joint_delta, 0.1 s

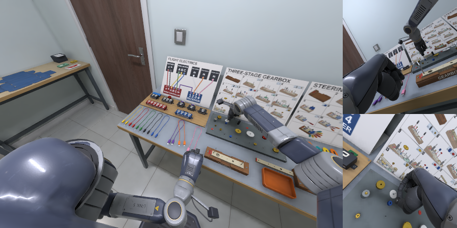R joints 11 77 -82 47 47 -57 46, 716 -81 42, 3 -1 -100, 100 -2 3, 0, tips 17 39 107, 19 52 108, 7 43 74, -10 40 66, -21 39 59. L joints -74 -18 3 117 -83 -73 86, 373 18 70, 76 -7 -65, -65 -10 -75, 0, tips 21 -44 80, 18 -48 125, 6 -43 74, -10 -40 66, -22 -38 60. Torso joints 508. Base. Camera 106 35 573, 64 31 -70, 43 -90 0

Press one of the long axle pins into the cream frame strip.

R501501501501501498499500t501502498i501497498m500500498r500500497l500500498 Lt501499501i499499501m500500501r500500500l500500501 B500500500
